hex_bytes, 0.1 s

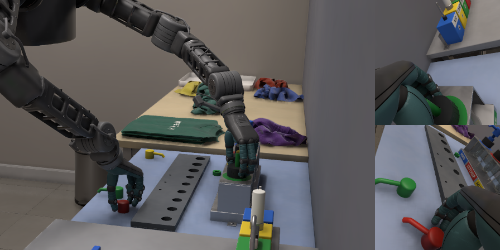R -143 537 1369, 0 100 0, 65 0 76, 43, tips 15 18 124, 24 76 125, 6 76 126, -10 40 66. L 144 434 1373, 1 100 1, -47 0 88, 42, tips 16 -17 124, 23 -74 125, 6 -74 125, -10 -42 56. Base. Camera 559, 1 23 97, 100 -4 0

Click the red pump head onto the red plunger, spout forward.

8008008008008008008CA80080080080080080080080080080080080080B8018007FE7F8977B62800800800800800800800800800800800800800800800
